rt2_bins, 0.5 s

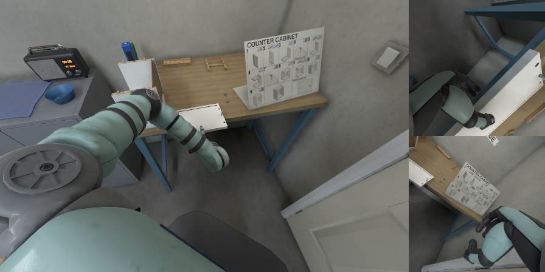R 441 -222 382, 0 0 -100, 91 42 0, 9, tips 14 24 90, 15 55 91, 5 37 62. L 469 278 2, 74 66 14, -10 -9 99, 48, tips 13 -9 104, 18 -70 105, 4 -69 105. Base. Head 29 50. Camera 87 37 564, 52 31 -79, 48 -88 -3

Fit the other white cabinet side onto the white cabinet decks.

0 128 128 128 128 128 128 226 128 128 128 128 128 128 128 128 128 151 148 132 128 128 128 103 128 128 128 128 128 128 128 128 128 128 128 128 128 128
